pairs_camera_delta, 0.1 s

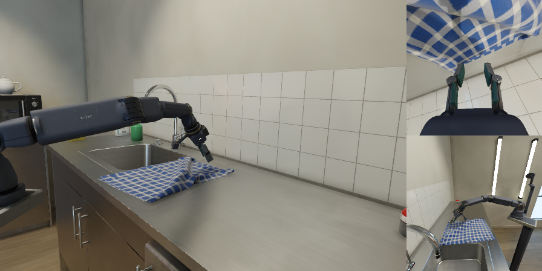R 15 83 1134, 38 76 53, -38 -39 84, 42. Camera 1247, 2 -99 -17

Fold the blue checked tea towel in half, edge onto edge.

position x=+3 y=+12 z=+8 rotation rx=-6.6 ry=-14.4 rz=-11.8
